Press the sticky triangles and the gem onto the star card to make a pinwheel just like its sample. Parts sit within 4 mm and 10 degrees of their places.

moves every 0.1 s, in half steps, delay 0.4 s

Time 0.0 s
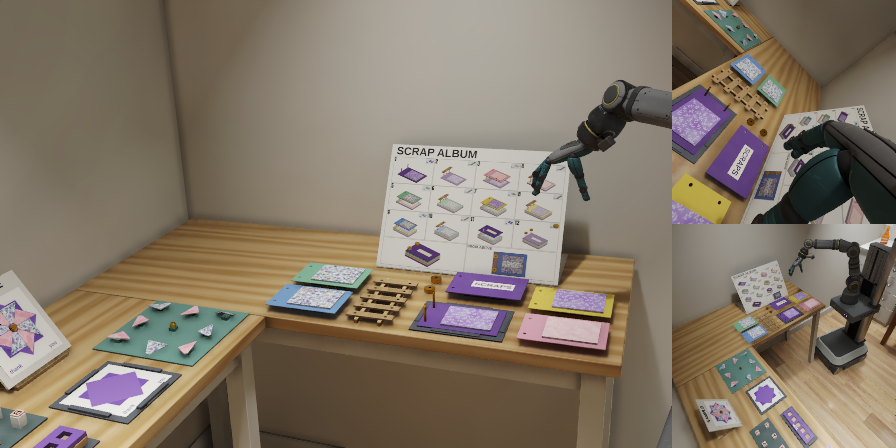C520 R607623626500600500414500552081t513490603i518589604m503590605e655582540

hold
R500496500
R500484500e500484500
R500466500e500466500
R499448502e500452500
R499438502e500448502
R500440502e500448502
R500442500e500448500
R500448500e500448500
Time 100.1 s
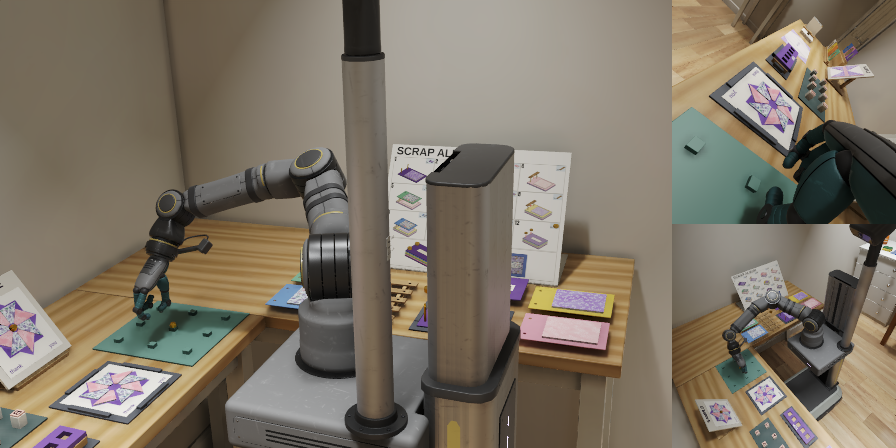C520 R405669602500600500448499415013t514521591i514558592m506536562e488603602

R501510506500496500500
hold
hold
R500498500
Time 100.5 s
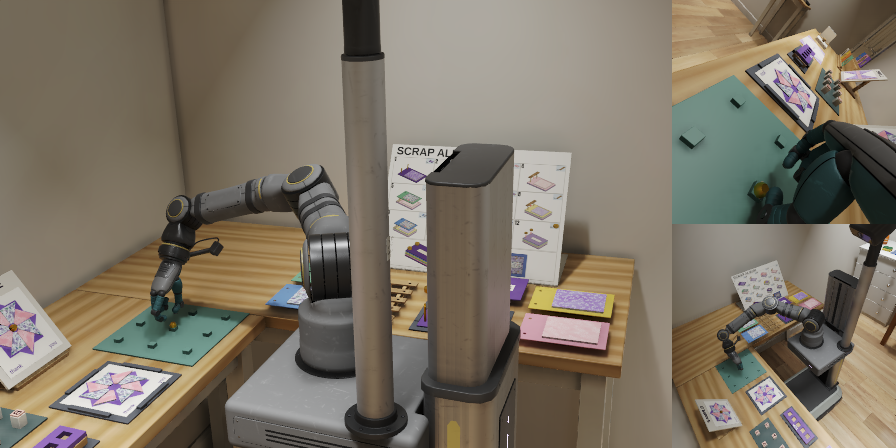C520 R408677614500600500456500410013t514521591i514558592m506536562e483610603

R500500500
R500508500
R500518498
R500522498502500500500
R500518500
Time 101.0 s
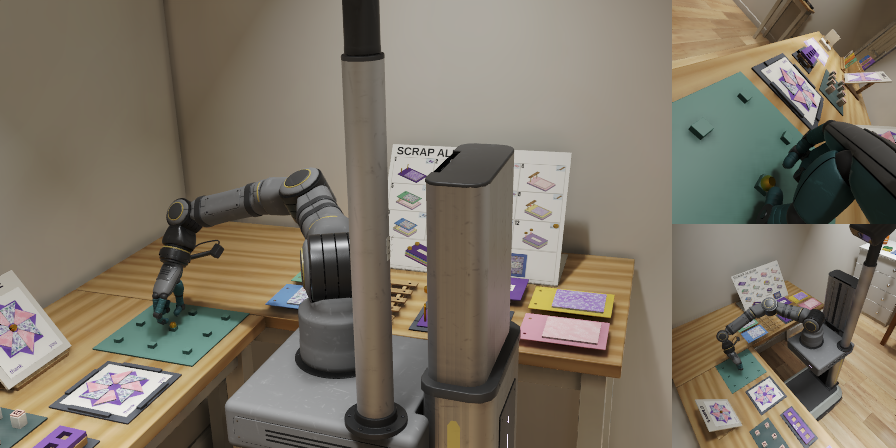C520 R409678614500600500458500409013t514521591i514558592m506536562e483612603

R500510500
hold
hold
hold
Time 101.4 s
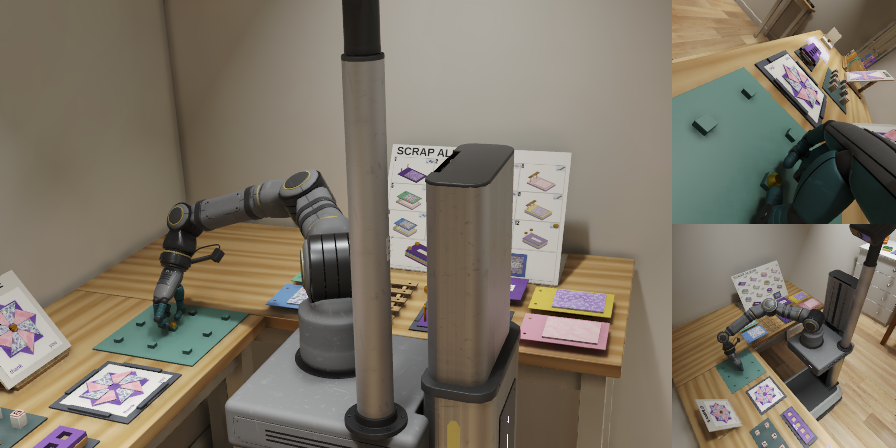C520 R409681614500600500458500409013t514521591i514558592m506536562e482613603

Rt500503500i500497500
R498500500t500505500i500495500
hold
Ri501495500
Ri501495500
Rt501501500i501495500
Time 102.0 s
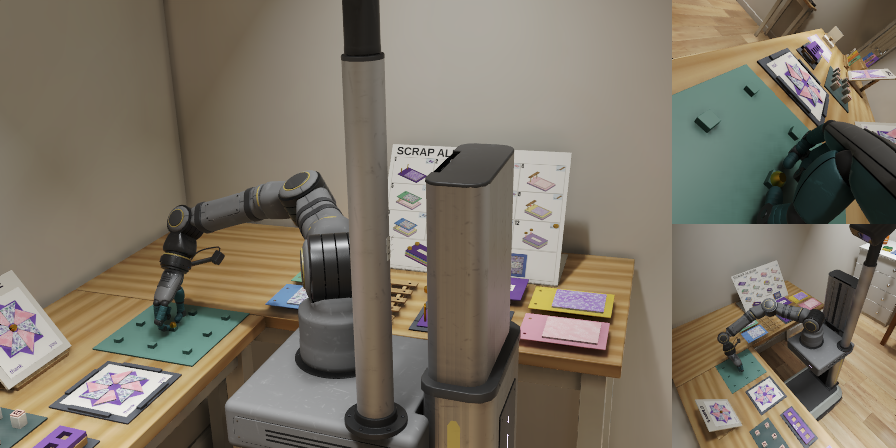C520 R409682614500600500458500409011t514522591i514556592m506536562e482613603

Rt500502500i500495500
Rt500499500i500499500
Rt500501499i500498499m500500499
Rm500500498
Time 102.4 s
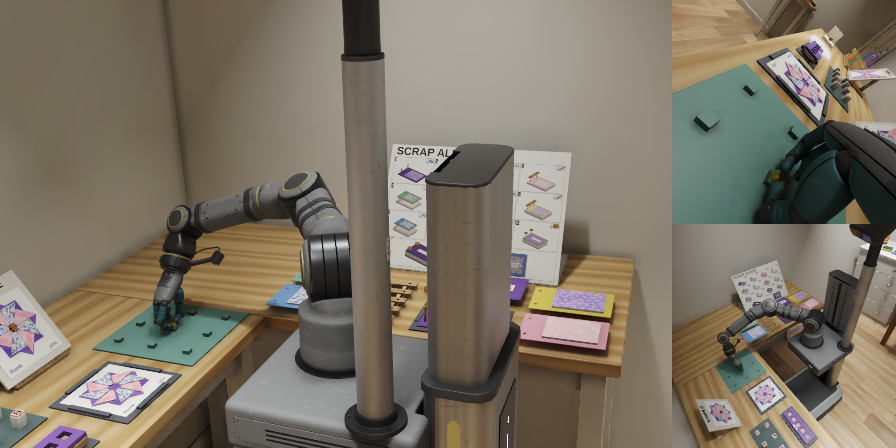C520 R408682614500600500458500409005t514526591i515550592m506536562e482613603

Rt501503499i501496498m500500497
hold
Rm500500498
R502494500t500502499m500500498
R502490500
R500482500
R500480500
hold
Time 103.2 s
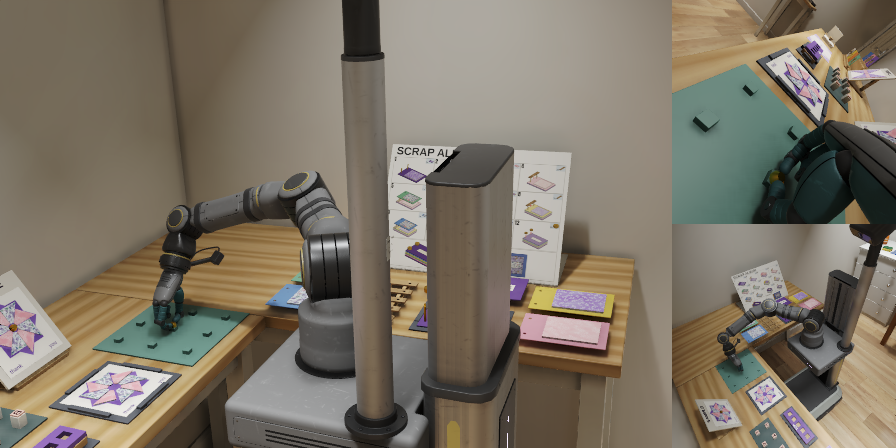C520 R408682614500600500458500409003t515527590i516549592m506537559e482613603

R500492500
R500498500e502506501
hold
hold
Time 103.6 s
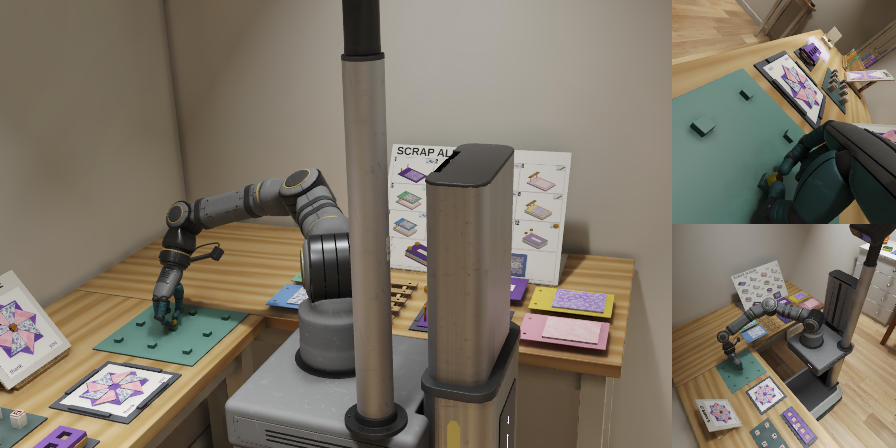C520 R408679614500600500458500409003t514526590i516548592m506537558e483612603

hold
R499490494
R495482487
R490474467
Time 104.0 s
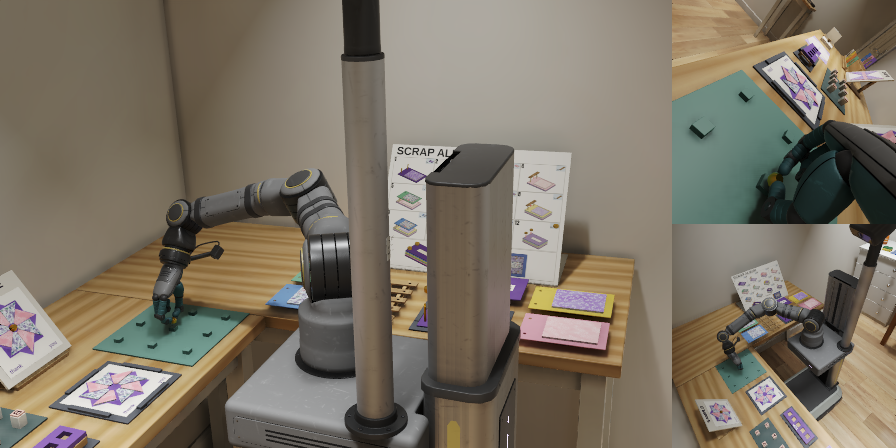C520 R409679614500600500458500409003t514526590i516548592m506537558e483612603

R484474448
R478476423
R474480405
R470486390
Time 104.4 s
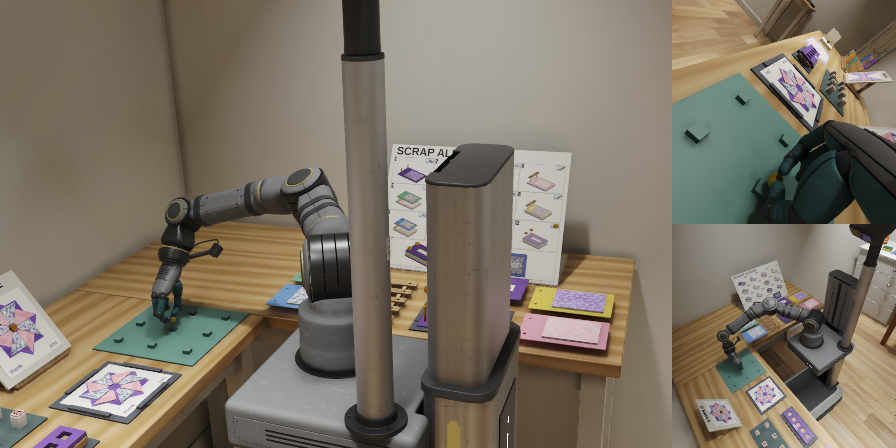C520 R408677613500600501458501409003t514526590i516548592m506537558e483611603

R467492382498500500500e492482494
R466498379
R466504379
R466510379
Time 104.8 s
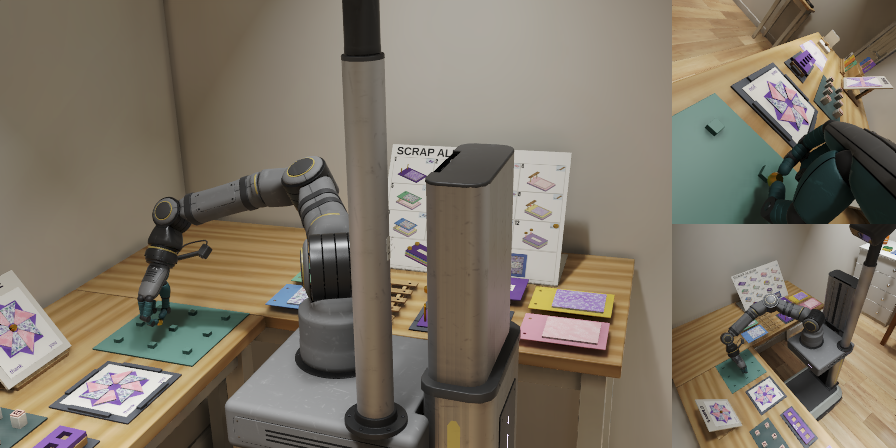C520 R404673600500600501458501409003t514526590i516548592m506537558e484606602

R467516384
R473522400
R477526419
R485528444
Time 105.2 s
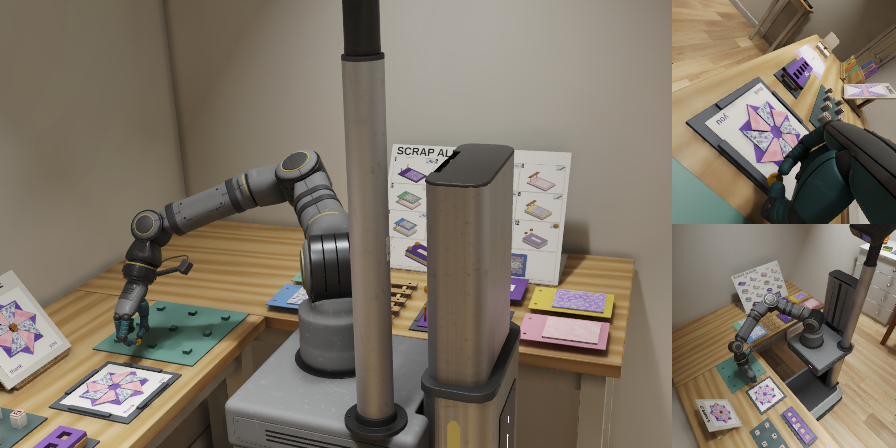C520 R398673579500600500458500409003t514526590i516548592m506537558e481603600

R490528465
R496520484
hold
hold
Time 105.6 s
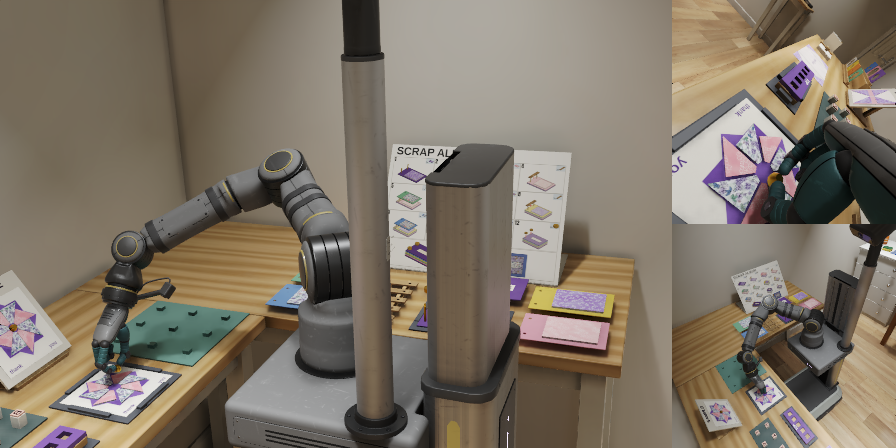C520 R393677562500600500458500409003t514526590i516548592m506537558e474601598

hold
hold
hold
hold
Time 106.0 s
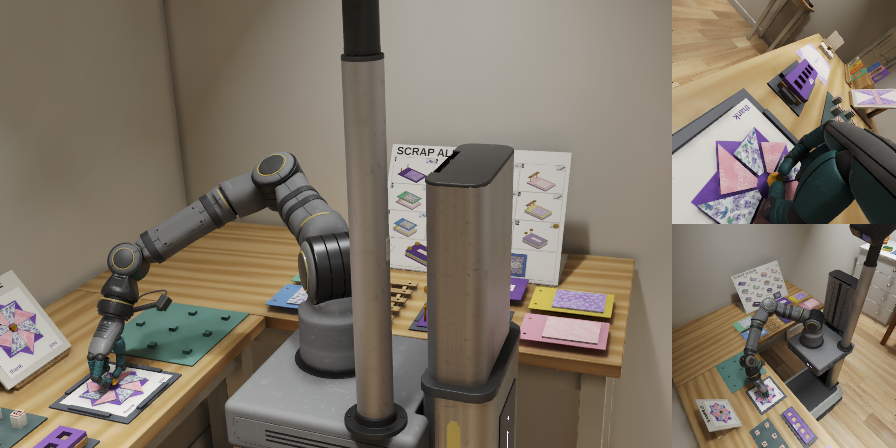C520 R392680558500600500458500409003t514526590i516548592m506537558e471602597

R499498502
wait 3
R500508502
R500514502
R500518502
R500514500
R500508500
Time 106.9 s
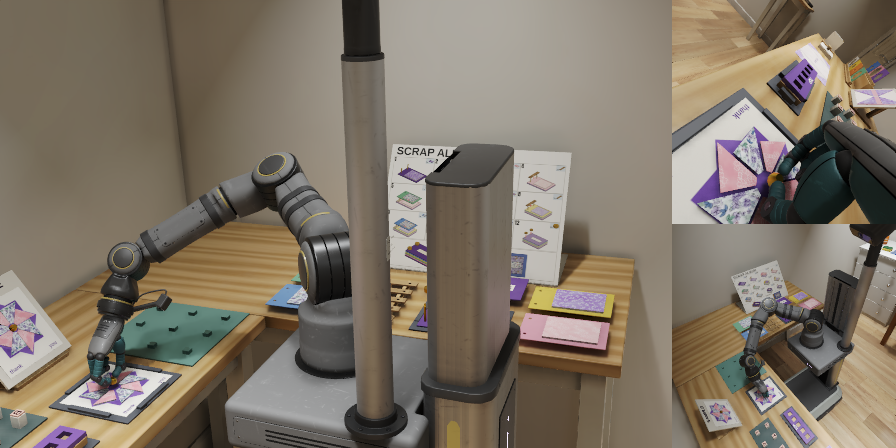C520 R392680559500600500458500409003t514526590i516548592m506537558e471602597

hold
hold
Rt500501500i500498499
Ri500499500
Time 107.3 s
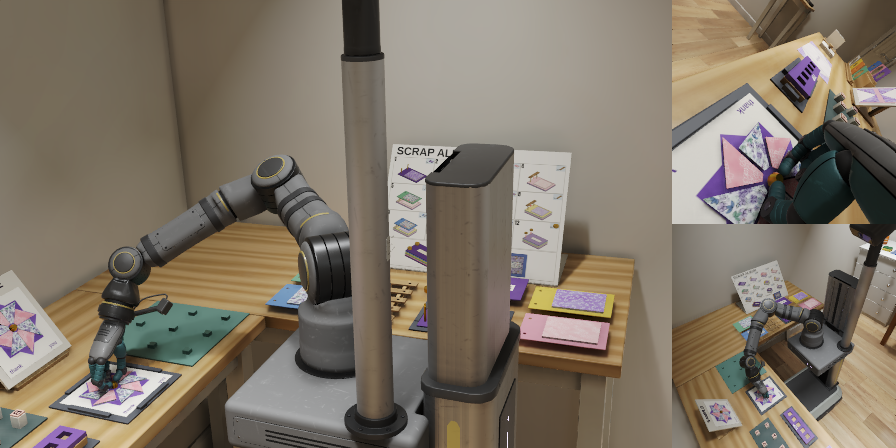C520 R392683559500600500458500409003t514526590i516548592m506537558e471604597

Rt500499500i500501500
Rt500498500i500502500
Rt500497500i500503500
Rt500497500i499506500m500500502
Rt500499500m500500503
Rm500500503
R500498500m500500503
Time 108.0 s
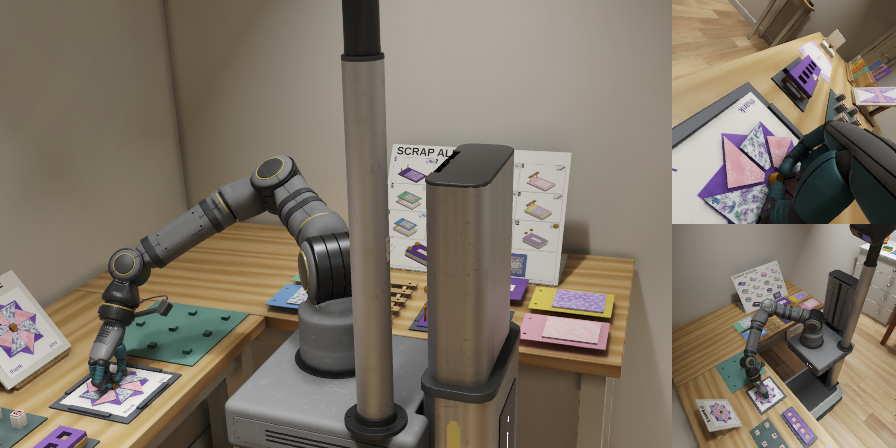C520 R392683559500600500458500409004t514526590i516549592m506537558e471604597

R500488500
R502478501
R508480517
R511490530
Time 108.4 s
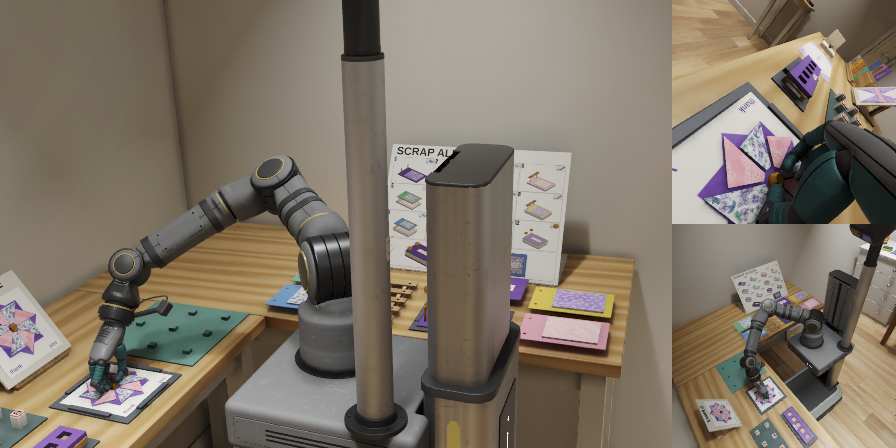C520 R392683559500600500458500409009t514524590i515554592m506536560e471604597

R509504529
R506510515
R503516503
R500516500
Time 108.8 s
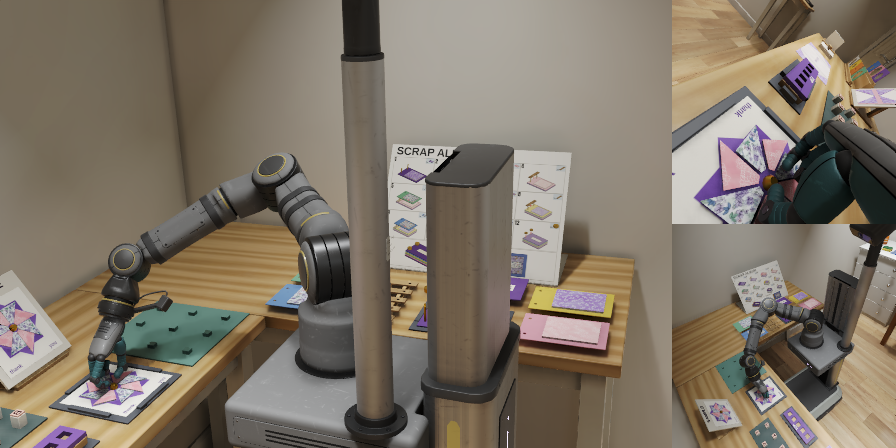C520 R393680559500600500458500409009t514524590i515555592m506536562e472602597

R500512500
hold
Ri499502502
hold
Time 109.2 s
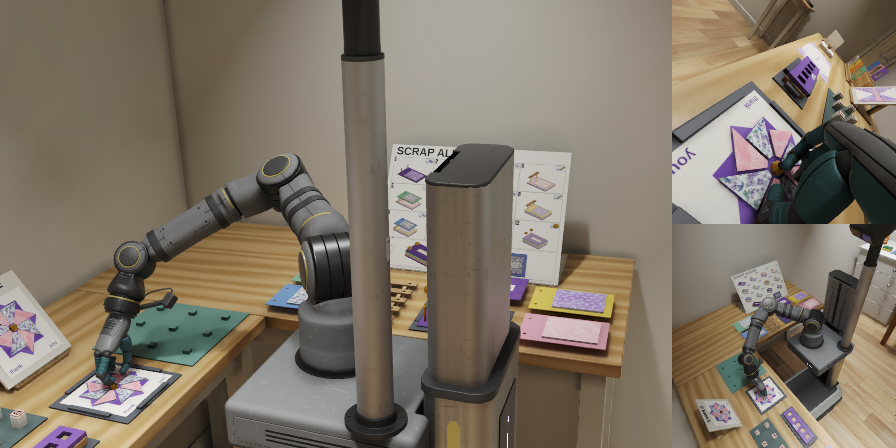C520 R394682563500600500458500409009t514524590i515555592m506536562e473603598

Ri499502503
R500504502t500497500i499506503
R500494502t499491500i498513503
R500480502t498486501i497521502
R504462499t499486505i498529506
R512448497t499485511i499524510e522472499
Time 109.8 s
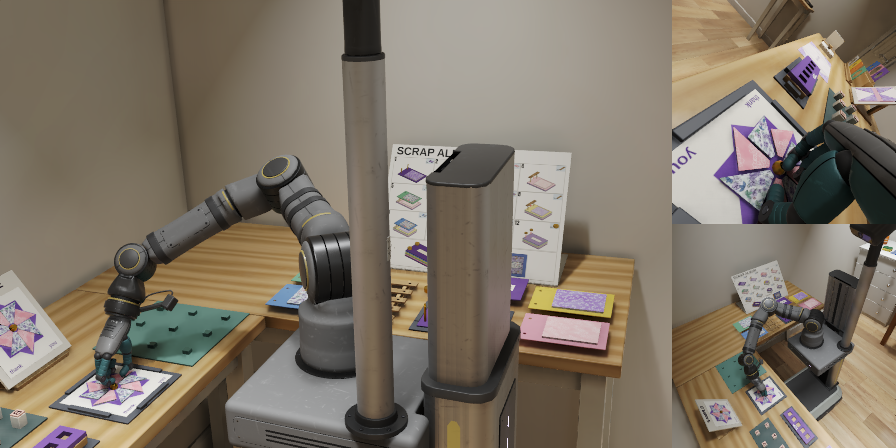C520 R394682563500600499458499409009t514524590i515554590m506536562e473604598

R525434494t500484512i501512511e537464500
R537424491t502483507i501503506
R551420488t501489502i501500501
R557422487t499495500
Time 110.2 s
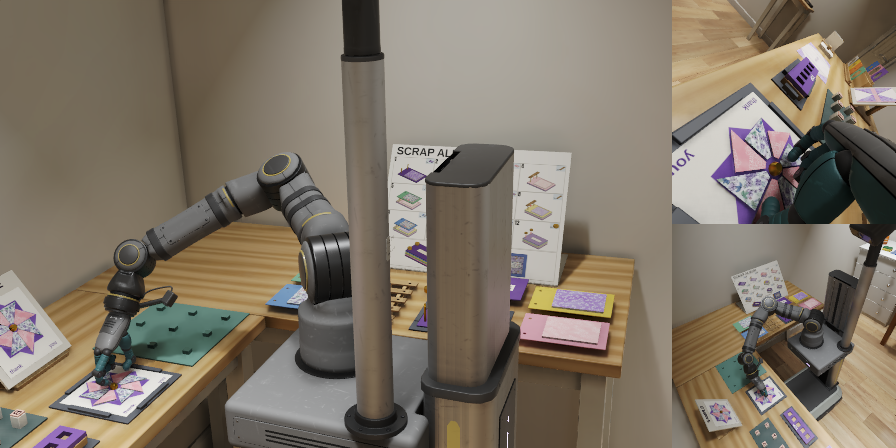C520 R394679563500600500458500409031t513511592i512574594m506536562e474602598

R557434487t499497499
R551446488t499499500i500503499
R539460491t500499500
R529472493
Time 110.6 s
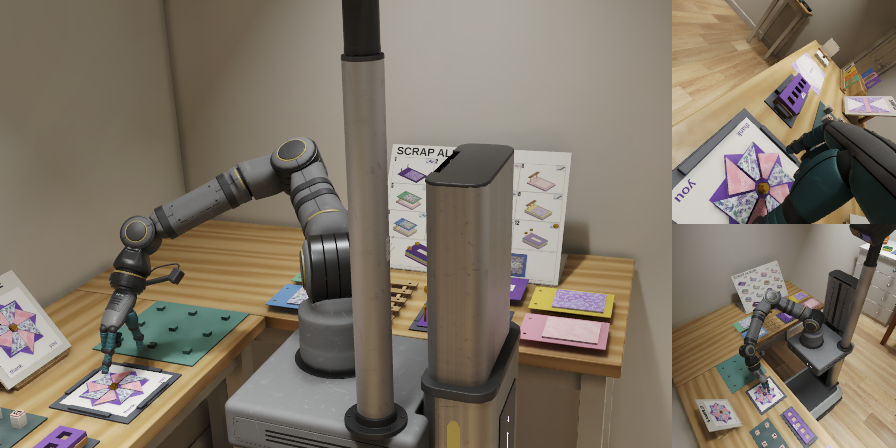C520 R400667561500600500458500409057t514492604i513586605m506536562e481595598

R516484496
hold
hold
hold
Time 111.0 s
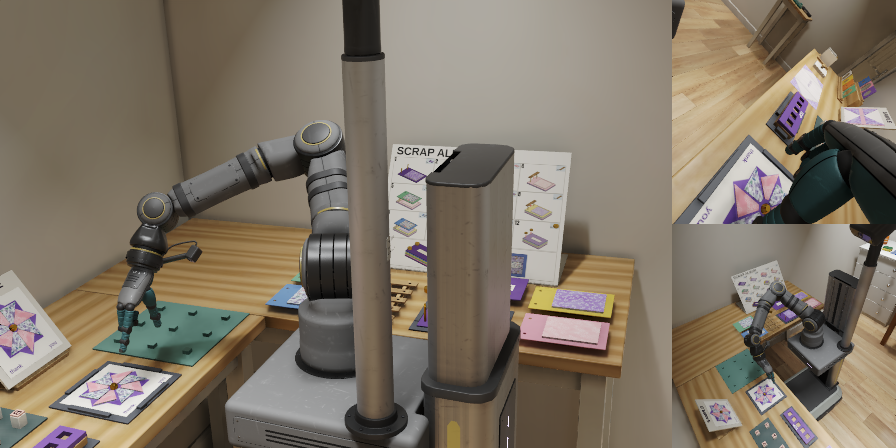C520 R409657559500600500458500409060t513489603i513587605m506536562e491588596

hold
hold
hold
hold
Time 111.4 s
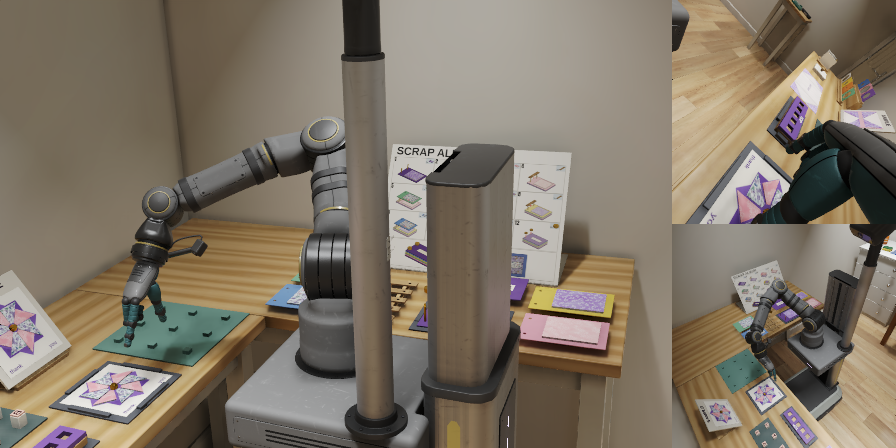C520 R411655559500600500458500409060t513489603i513587604m506536562e494587595

hold
hold
hold
hold
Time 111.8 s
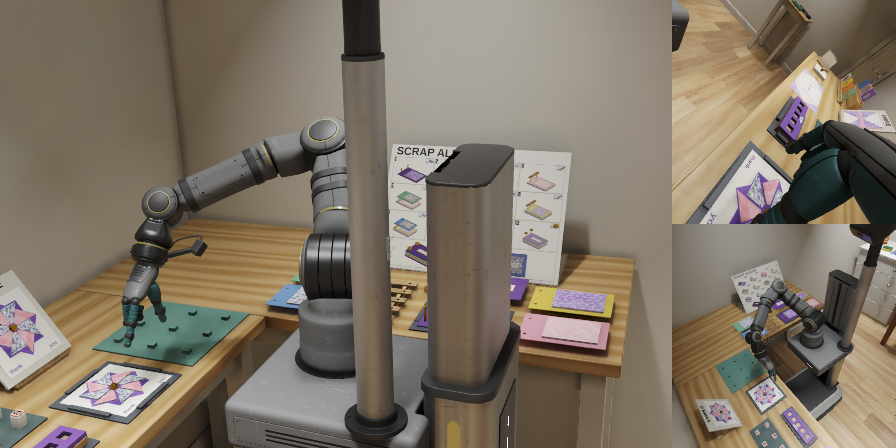C520 R411655559500600500458500409060t513489603i513587604m506536562e494587595

hold
hold
hold
hold
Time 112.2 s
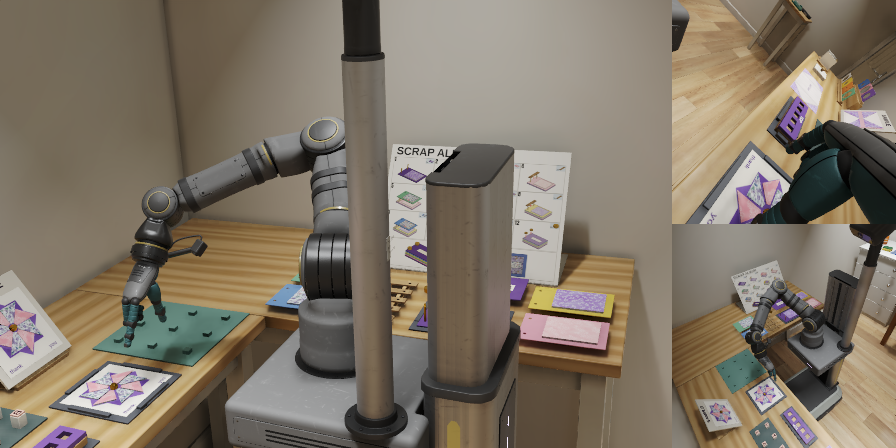C520 R411655559500600500458500409060t513489603i513587604m506536562e494587595

done
